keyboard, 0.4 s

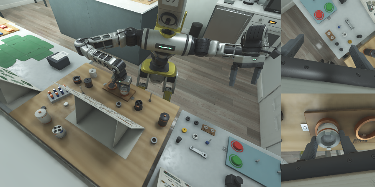R -61 646 597, 11 98 15, -94 5 34, 51. L 504 400 445, 8 88 -47, -98 0 -18, 110. Base. Camera 704, 5 75 66, 100 -7 0

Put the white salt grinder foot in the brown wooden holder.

R> d2 f10 i1 j2 x8
